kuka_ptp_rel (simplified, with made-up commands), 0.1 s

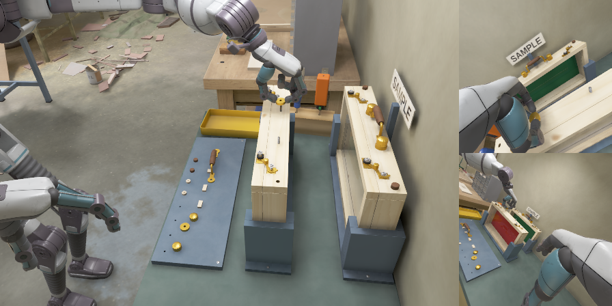R joints 74 99 -54 111 118 -34 -29, 620 -516 347, 25 15 -96, 84 46 29, 119, tips 21 -14 152, 30 130 154, 6 130 155. L joints 108 24 -83 76 54 -71 55, 932 38 278, -1 1 -100, -100 -1 1, 9, tips 25 -36 134, 27 -76 135, 9 -56 78. Torso joints 471. Base. Camera 952 -829 783, -16 77 -62, 99 15 -6

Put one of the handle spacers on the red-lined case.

L: PTP_REL {A1 -0.04, A2 0.07, A3 0.01, A4 -0.01, A5 -0.01, A6 0.06, A7 -0.05}
L: GRIP(0.0)
